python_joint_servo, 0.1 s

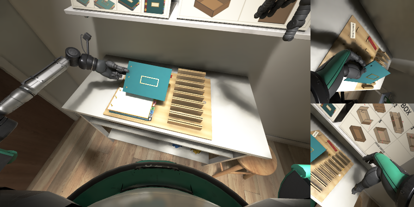R joints 109 76 -67 123 -94 94 -134, 413 -268 412, 0 0 -100, 100 0 0, 96, tips 15 -12 123, 21 106 124, 4 106 125, -13 107 122, -28 104 102. L joints 48 50 -47 79 114 -64 63, 539 153 155, -22 -97 -10, -59 5 80, 0, tips 15 -41 123, 24 -52 125, 6 -52 125, -10 -43 56, -22 -42 51. Torso joints 302. Base. Head 1 52. Camera 103 2 525, 55 1 -83, 2 -100 0
right.servo_j([1.900, 1.319, -1.170, 2.139, -1.634, 1.645, -2.343])
right.gripper.move(0.096)
right.move_thumb(0.015, -0.012, 0.123)
right.move_index(0.021, 0.106, 0.124)
right.move_middle(0.004, 0.106, 0.125)
right.move_ring(-0.013, 0.107, 0.122)
right.move_little(-0.028, 0.104, 0.102)
left.servo_j([0.841, 0.865, -0.826, 1.370, 1.991, -1.113, 1.092])
left.gripper.move(0.000)
left.move_thumb(0.015, -0.041, 0.123)
left.move_index(0.024, -0.052, 0.125)
left.move_middle(0.006, -0.052, 0.125)
left.move_ring(-0.010, -0.043, 0.056)
left.move_little(-0.022, -0.042, 0.051)
torso.move(0.302)
base.move(0.000, 0.000, 0.000)
head.move(0.024, 0.915)

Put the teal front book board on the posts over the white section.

left.servo_j([0.847, 0.905, -0.846, 1.326, 2.018, -1.247, 1.156])
left.move_thumb(0.023, -0.086, 0.091)
left.move_index(0.017, -0.026, 0.110)
left.move_middle(0.004, -0.028, 0.108)
left.move_ring(-0.010, -0.042, 0.056)
left.move_little(-0.021, -0.042, 0.051)
head.move(0.025, 0.914)
